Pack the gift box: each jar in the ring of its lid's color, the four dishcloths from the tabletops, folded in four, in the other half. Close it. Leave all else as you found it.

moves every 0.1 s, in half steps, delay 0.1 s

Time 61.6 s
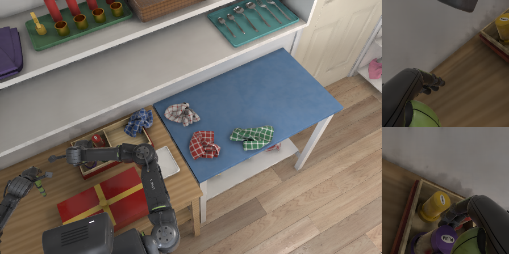C557 R362826425500600500481500598035t515520624i524570625m506571625r490543556l478541551e444773393 L321815386500600499544499410096t515512623i521394624m504394625r487393622l472396602e297794302

hold
R502498499
R502502500
R502508500
R502510500
R502510499
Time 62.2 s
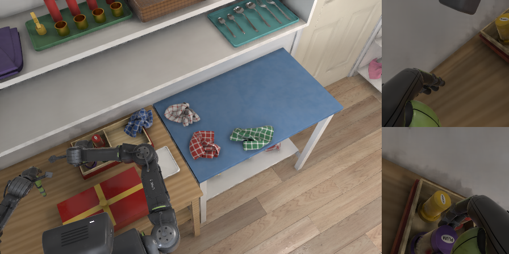C557 R362827425500600500481500598035t515520624i524570625m506571625r490543556l478541551e444773393 L321815386500600499544499410096t515512623i521394624m504394625r487393622l472396602e297794302

R502508499
R502508499
R502508499
R502508499
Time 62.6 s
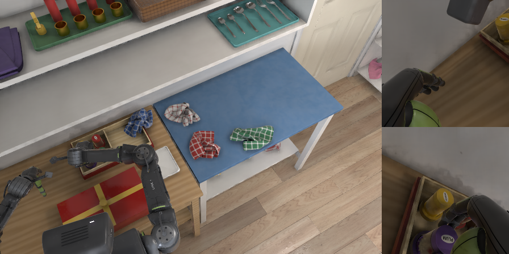C557 R362830425500600500481500598035t515520624i524570625m506571625r490543556l478541551e443775393 L321815386500600499544499410096t515512623i521394624m504394625r487393622l472396602e297794302

R502508499
R502508499
R502508499
R502508499
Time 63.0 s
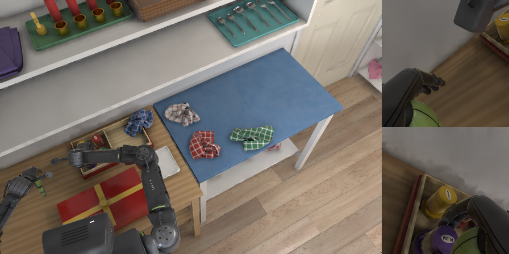C557 R362832425500600500481500598035t515520624i524570625m506571625r490543556l478541551e443776393 L321815386500600499544499410096t515512623i521394624m504394625r487393622l472396602e297794302

R502508499
R502496499
hold
hold
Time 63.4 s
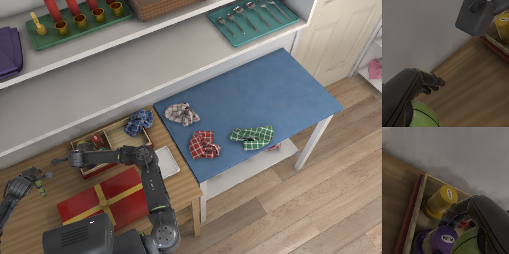C557 R362833425500600500481500598035t515520624i524570625m506571625r490543556l478541551e443776393 L321815386500600499544499410096t515512623i521394624m504394625r487393622l472396602e297794302

hold
hold
hold
R504498499t500515497i499493499m500493498
Rt500502500i500499500m500499500
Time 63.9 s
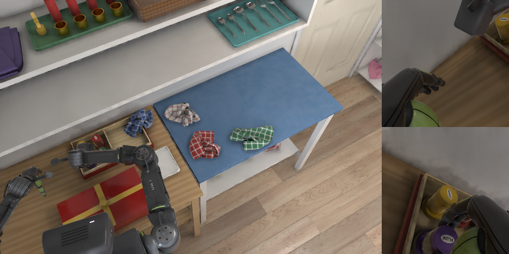C557 R362833425500600500481500598035t515520624i524570625m506571625r490543556l478541551e443776393 L321815386500600499544499410096t515512623i521394624m504394625r487393622l472396602e297794302

Rt500498500i500502500m500502500
Rt500496500i500504500m500504500
Rt500493500i500509500m500508500r500499501l500499501
Rt500489500i500513500m500511500r500499502l501497503
Rt500493500i500509500m500508500r500498506l500499504
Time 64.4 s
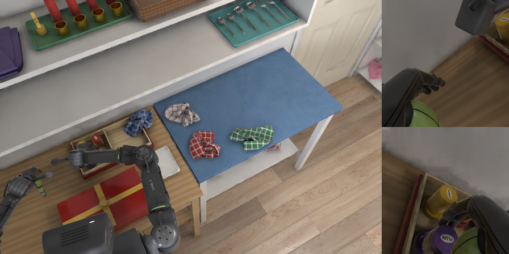C557 R362833425500600500481500598044t515516625i524575626m507576625r490543556l478541551e443776393 L321815386500600499544499410096t515512623i521394624m504394625r487393622l472396602e297794302

Rt500497500r500499504l500499503
Rr500498506l500501504
Rr500499505l501499504
hold
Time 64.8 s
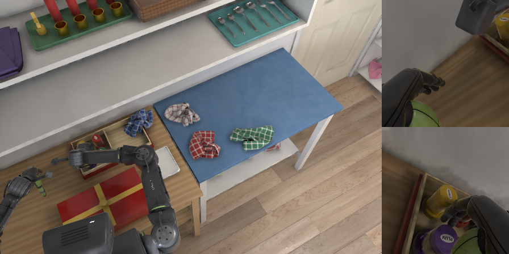C557 R362833425500600500481500598059t515509625i524583626m507584625r490541561l478540555e443776393 L321815386500600499544499410096t515512623i521394624m504394625r487393622l472396602e297794302

Rl500499502
Rr500500501l500500502
hold
hold
R502482499
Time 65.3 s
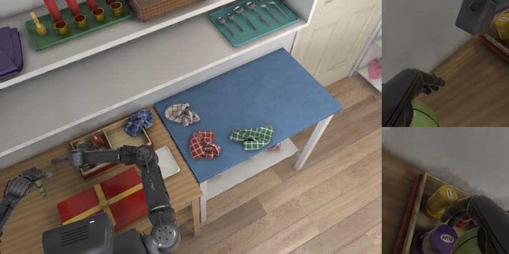C557 R362833425500600500481500598059t515510625i524583626m507584625r490540566l479539560e443776393 L321815386500600499544499410096t515512623i521394624m504394625r487393622l472396602e297794302

R502464499
R502444499
R504430501
R522432511500502498500
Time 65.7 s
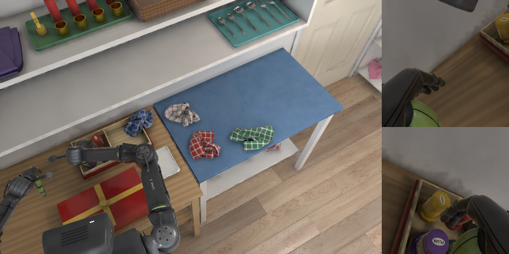C557 R362824425500600500481500598059t515510625i524583626m507584625r490540566l479539560e444773393 L321815386500600499544499410096t515512623i521394624m504394625r487393622l472396602e297794302

R542444524500504500500
R559464536500504500500
R568482544500506500500
R571492547500506500500
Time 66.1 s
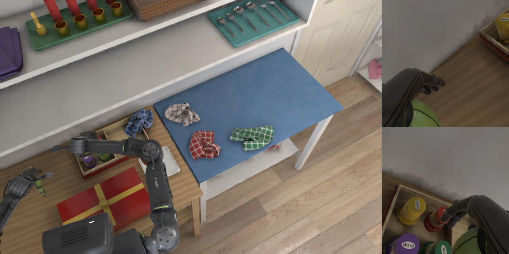C557 R371814431500600500484500599059t515510625i524583626m507584625r490540566l479539560e450767394 L321815386500600499544499410096t515512623i521394624m504394625r487393622l472396602e297794302

R572494545500506500500
R574494546500506500500
R574492546500508500500
R572492545500508500500
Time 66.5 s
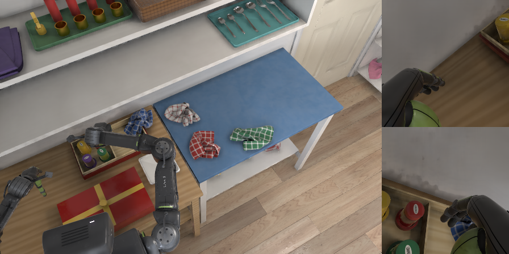C557 R386813441500600500489500599059t515510625i524583626m507584625r490540566l479539560e462767396 L321815386500600499544499410096t515512623i521394624m504394625r487393622l472396602e297794302

R572492545500506500500
R572494545500506500500
R570492545502506499500
R564492542502506499500
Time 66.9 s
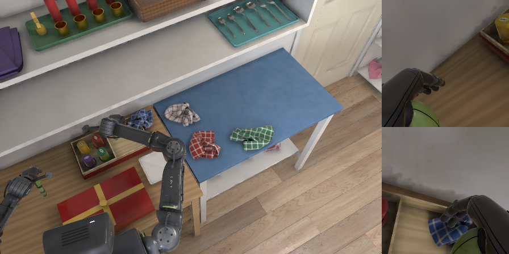C557 R401812451500600500494500600059t515510625i524583626m507584625r490540566l479539560e473767396 L321815386500600499544499410096t515512623i521394624m504394625r487393622l472396602e297794302

R557494536500506500500
R547494529
R540496524500504500500
R529496517
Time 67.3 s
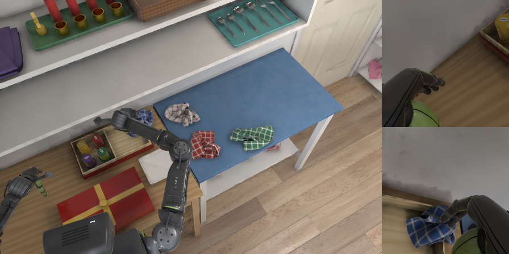C557 R412812458500600500497500600059t515510625i524583626m507584625r490540566l479539560e479768395 L321815386500600499544499410096t515512623i521394624m504394625r487393622l472396602e297794302

R520496511
R509496504
hold
hold
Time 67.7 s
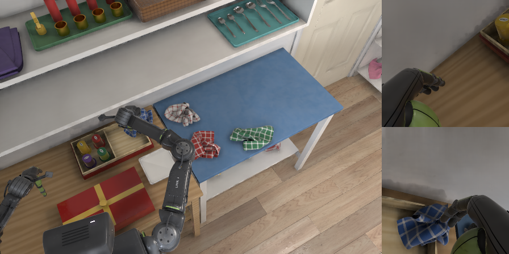C557 R416811461500600500498500600059t515510625i524583626m507584625r490540566l479539560e481768394 L321815386500600499544499410096t515512623i521394624m504394625r487393622l472396602e297794302

hold
hold
hold
R499498498
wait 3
R497500497502506500500t500512500i500489500m500489500
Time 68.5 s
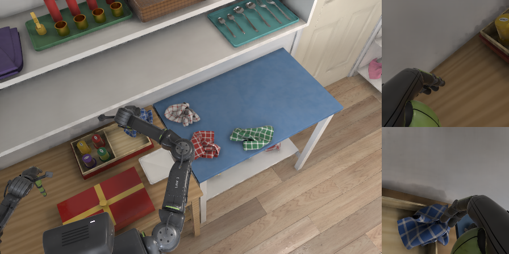C557 R416811461500600500498500600059t515510625i524583626m507584625r490540566l479539560e481768394 L321815386500600499544499410096t515512623i521394624m504394625r487393622l472396602e297794302

R490504498501514502500t500505500i500497500m500497500l500500499
R484508500503522503500i500497500m500496500l501500500
R479510503503528503500t500503500i500495500m500495500
R475512502503530503500i500494500m500494500
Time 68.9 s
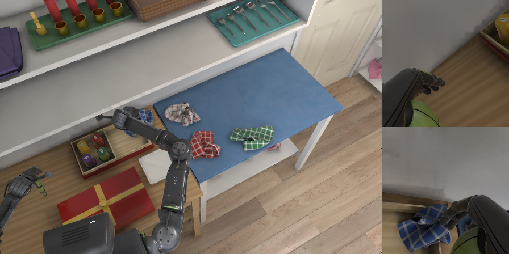C557 R413813462499600502510499599048t515516625i524579626m507578626r490540566l479539559e478768395 L321815386500600499544499410096t515512623i521394624m504394625r487393622l472396602e297794302

R475512502505530505500
R475512502505532505500t500503499i500497499m500498499
R475512500505532505500t500512498i499494499m500494498r500500498l500500498
R475512500505532505500t500504499i500498499m500498499r499500500l499500500
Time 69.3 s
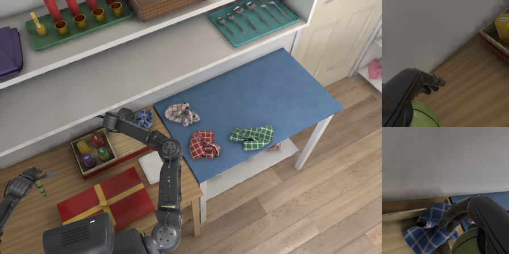C557 R407816463496600505533496594037t515520624i524572625m507572625r490540566l479539560e469769396 L321815386500600499544499410096t515512623i521394624m504394625r487393622l472396602e297794302

R477512503505532505500t500499500i500501500m500501500r500500501
R477512503503532503500m500503501l500500501
R479514501503532503500
R481516502505532505500
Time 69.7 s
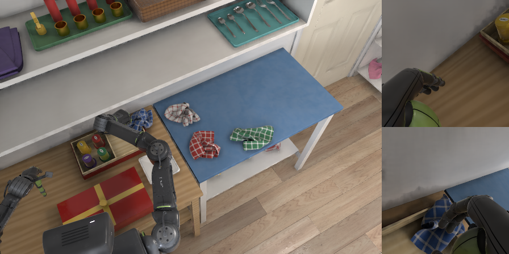C557 R402819464495599510555495583035t515522624i524571625m507572625r490540566l479539560e457771396 L321815386500600499544499410096t515512623i521394624m504394625r487393622l472396602e297794302

R483518502505530505500
R481530504503522503500
R483544504
R488548506500504500500
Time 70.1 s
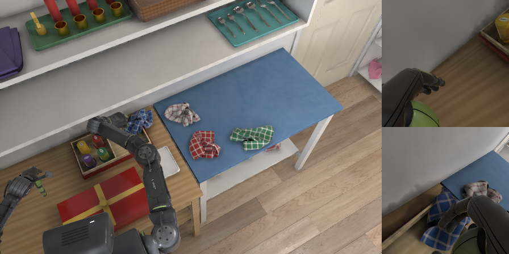C557 R398825465494599513570495571036t515521624i524572625m507572625r490540566l479539560e446774394 L321815386500600499544499410096t515512623i521394624m504394625r487393622l472396602e297794302

R495542505
R498532501
R500520500
R502508500
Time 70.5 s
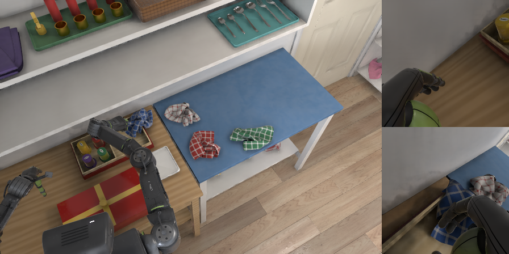C557 R396834466494599513570495571036t515521624i524572625m507572625r490540566l479539560e440780392 L321815386500600499544499410096t515512623i521394624m504394625r487393622l472396602e297794302

hold
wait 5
R504498499
hold
hold
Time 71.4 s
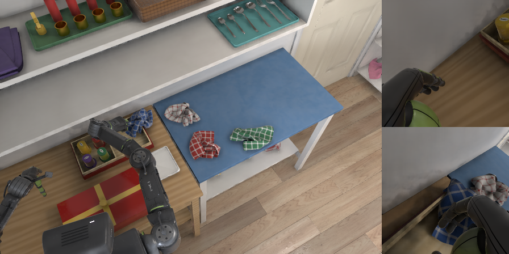C557 R396834467494599513570494571036t515521624i524572625m507572625r490540566l479539560e440780392 L321815386500600499544499410096t515512623i521394624m504394625r487393622l472396602e297794302

hold
R503500497
R506504499
R508506502
R510506502
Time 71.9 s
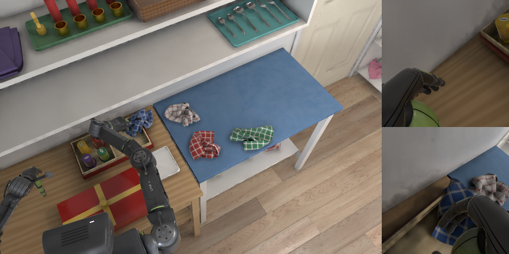C557 R397835467494599514570494571036t515521624i524572625m507572625r490540566l479539560e440781392 L321815386500600499544499410096t515512623i521394624m504394625r487393622l472396602e297794302

R508508500
R508508500
R508508502
R508506502
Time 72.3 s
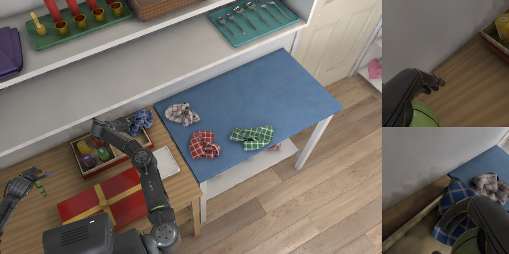C557 R398837468494599513570494571036t515521624i524572625m507572625r490540566l479539560e441782392 L321815386500600499544499410096t515512623i521394624m504394625r487393622l472396602e297794302

R508506502
R508506502
R508506500
R508506500
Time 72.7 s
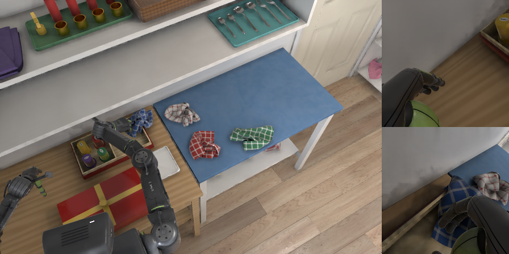C557 R399839468494599513570494571036t515521624i524572625m507572625r490540566l479539560e442783392 L321815386500600499544499410096t515512623i521394624m504394625r487393622l472396602e297794302

R508508502
R508508502
R508508500
R508508500
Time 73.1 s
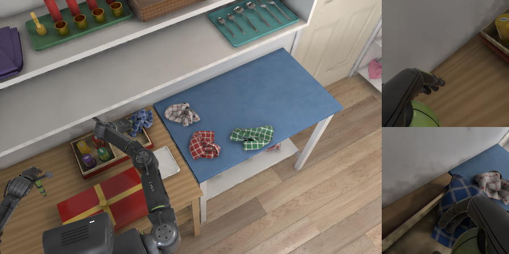C557 R400841469494599513570494571036t515521624i524572625m507572625r490540566l479539560e442784393 L321815386500600499544499410096t515512623i521394624m504394625r487393622l472396602e297794302

R506510499
R504508501
R504508501
R504508499
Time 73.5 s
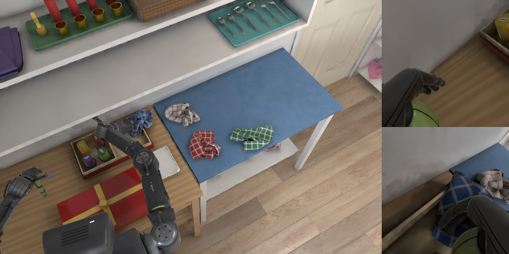C557 R401844470494599513570494571036t515521624i524572625m507572625r490540566l479539560e442785393 L321815386500600499544499410096t515512623i521394624m504394625r487393622l472396602e297794302

R504508499
R502498499
hold
hold
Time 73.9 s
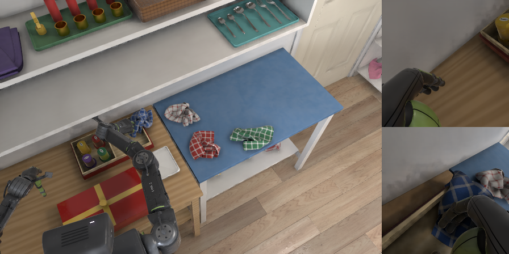C557 R402844470494599513570495571036t516521624i524572625m507572625r490540566l479539560e442786392 L321815386500600499544499410096t515512623i521394624m504394625r487393622l472396602e297794302

hold
R503498497
hold
Rt499505500i500496500m500495500
hold
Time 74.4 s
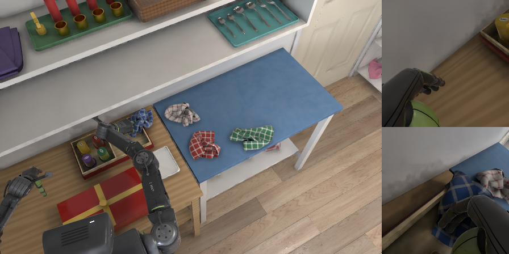C557 R402844470494599513570495571036t516521624i524572625m507572625r490540566l479539560e442785393 L321815386500600499544499410096t515512623i521394624m504394625r487393622l472396602e297794302

hold
Rt500504500i500496500m500495500
Rm500495500
Rt500503500i500496500
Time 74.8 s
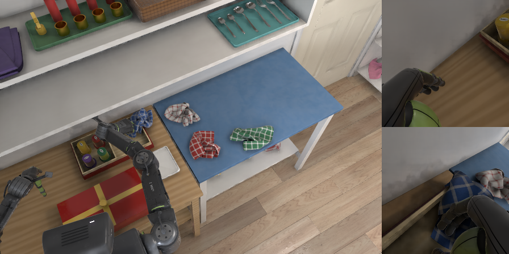C557 R402844470494599513570494571026t515526624i524567625m507567625r490540566l479539560e442785393 L321815386500600499544499410096t515512623i521394624m504394625r487393622l472396602e297794302

Rt500503500i500496500m500495500
Rt500503500i500496500m500495500
Rt500504500i500496500
Rt500504500i500496500m500495500
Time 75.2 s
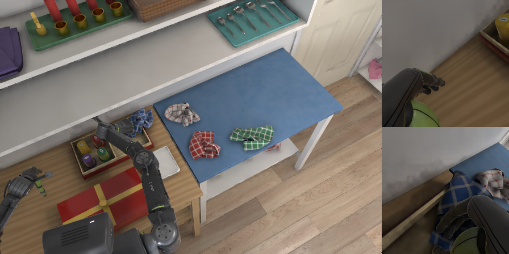C557 R402844470494599514570494571018t515529624i524563625m507562625r490540566l479539560e442785393 L321815386500600499544499410096t515512623i521394624m504394625r487393622l472396602e297794302

Rt500504500i500496500m500495500
Rt500504500i500496500
Rt500504500i500496500m500495500
Rt500504500i500496500m500495500
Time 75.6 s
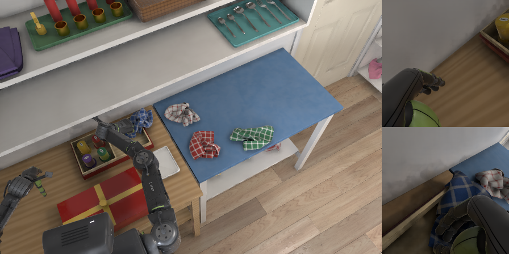C557 R402844470494599514570494571007t515534624i524558625m507555625r490540566l479539560e442785393 L321815386500600499544499410096t515512623i521394624m504394625r487393622l472396602e297794302

Rt500504500i500496500
Rt500504500i500495500m500495500
R502500499t500504500i500495500m500496500
Rt500504500i500495500
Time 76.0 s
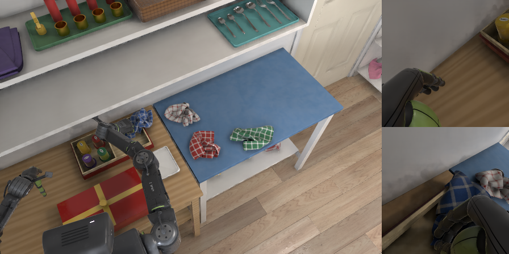C557 R402844470494599514570494571000t515538624i524553625m507550625r490540566l479539560e442785393 L321815386500600499544499410096t515512623i521394624m504394625r487393622l472396602e297794302

Rt500505500i500495499
Rt500506500
Rt500507499
Rt500507499i499498499
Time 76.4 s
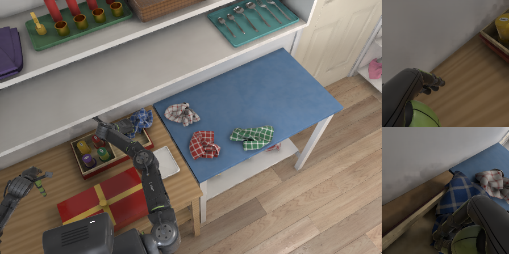C557 R402844470494599514570494571000t515540625i525548625m507548625r490540566l479539560e442785393 L321815386500600499544499410096t515512623i521394624m504394625r487393622l472396602e297794302

Rt502518493i496491497m498492496r500500498l500500499
Rt504532483i493484492m497485491r500500497l500500497
Rt506540475i492480489m497481487l501500497
Rr500500497
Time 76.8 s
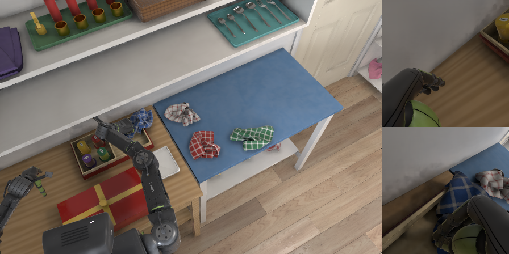C557 R402844470494599514570494571000t515543625i525549625m505547625r490540565l479539559e442785393 L321815386500600499544499410096t515512623i521394624m504394625r487393622l472396602e297794302

Rt505534478r500500497l501501497
Ri492481490
Rt505533479r500500497
Rr500500497l500500498
Rl500500498
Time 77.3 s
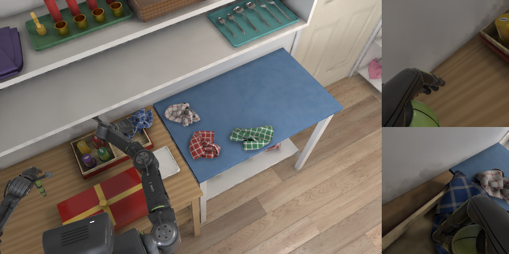C557 R402844470494599513570494571000t516548623i525548625m506546625r491540560l479540554e442786393 L321815386500600499544499410096t515512623i521394624m504394625r487393622l472396602e297794302

Rr499501497l500500498
Rl500501498
hold
Rr500501499
R500500498l500501499
Rr500502499
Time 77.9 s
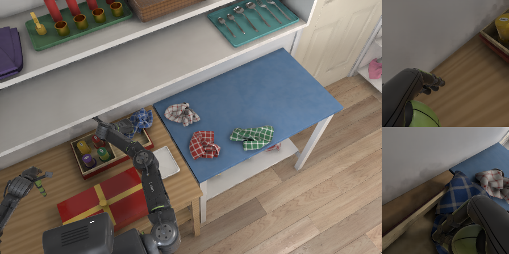C557 R402844470494599513570494571000t516548623i525548625m506546625r490541557l479541551e442786393 L321815386500600499544499410096t515512623i521394624m504394625r487393622l472396602e297794302

hold
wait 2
R501490496
R501478494
R504468493
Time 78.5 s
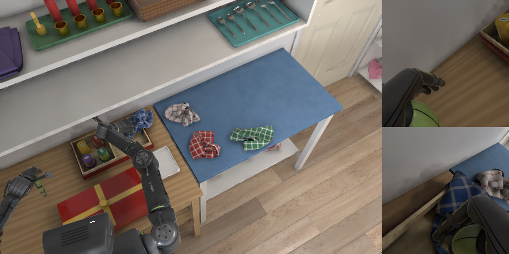C557 R401844469494599513570495571000t516548623i525548625m506546625r490543556l478542551e442785393 L321815386500600499544499410096t515512623i521394624m504394625r487393622l472396602e297794302

R504466493i492481490
R502466492500498502500
R501466494
R503470495t499495502i499500500m500503501l500500501
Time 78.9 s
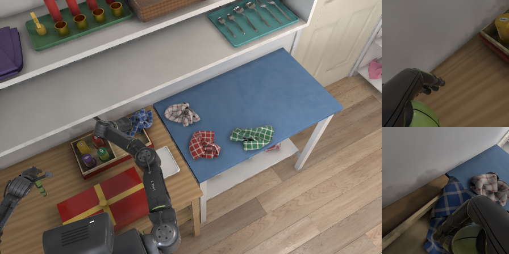C557 R401837468494599513570495571000t516548623i525548625m506546625r490543556l478542551e445782394 L321815386500600499544499410096t515512623i521394624m504394625r487393622l472396602e297794302

R501478494i499503501m500504501r500499504l501499504
R503486497r500498506l501498506
Rt499498500r500498507l501498506
R502498499t500502498i499497498m500501499r500499504l500499503
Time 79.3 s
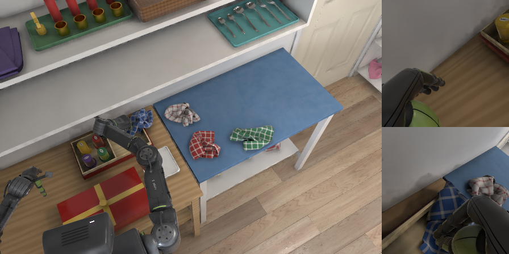C557 R401833468493599513570495571000t516545624i524551626m506548625r490542559l479540554e447779394 L321815386500600499544499410096t515512623i521394624m504394625r487393622l472396602e297794302

Ri499497499m500501500r499500500l500501500
Rr500501498l500501498
Rt501501499
R500500498500498500500t501498500i500500499m500504501r500500499
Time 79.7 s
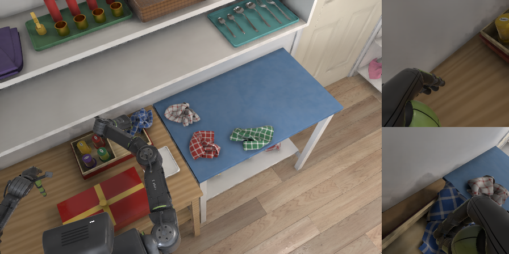C557 R402833468493599513570495571000t516546623i524552626m506548624r490541562l479540557e447779394 L321815386500600499544499410096t515512623i521394624m504394625r487393622l472396602e297794302

R500504498499496498500t500489501i501508501m500512502r500499501l500500501
R502508499495494495500t500479501i501517501m500522503r500498503
R502510500495492495500t500477501i501517501m499518502r500499505l500500502
R500510500495492497500i500514499m500514500r500499503
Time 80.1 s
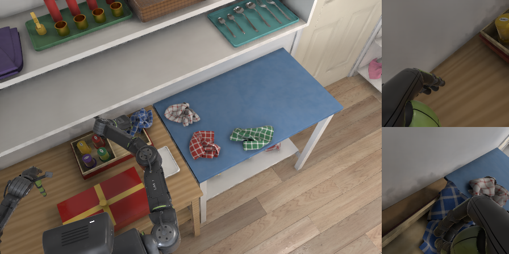C557 R402834468494599512568495573000t516540623i525555626m506555625r490541562l478540556e446780394 L321815386500600499544499410096t515512623i521394624m504394625r487393622l472396602e297794302

R500508498495492497500t500493500i499507499m500506499r500500502l500500502
R500508498495492495500
R502508500497492495500t499500500
R500508500497492497500l501499501
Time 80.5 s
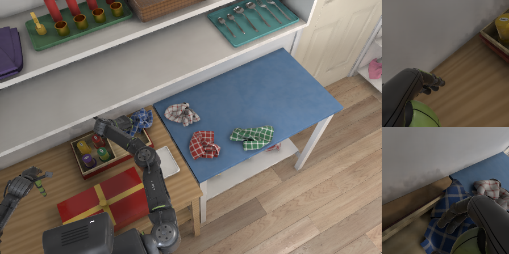C557 R401837468498600507563496577036t516521624i525572626m505572626r490540566l478540558e444781393 L321815386500600499544499410096t515512623i521394624m504394625r487393622l472396602e297794302

R502508499495494497500t499501500i499499499m501499499
R500506498497496497500
Rm501499500
R502498499500498500500
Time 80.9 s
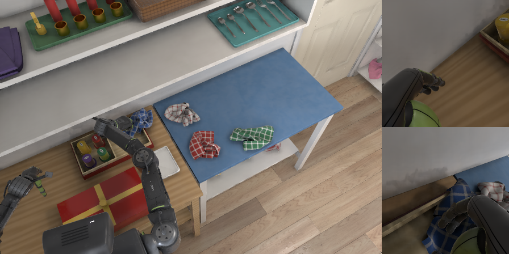C557 R401839468500600504559497580035t515522624i524571625m506571625r490540566l479539559e442782393 L321815386500600499544499410096t515512623i521394624m504394625r487393622l472396602e297794302

hold
hold
R502500499
R504504499
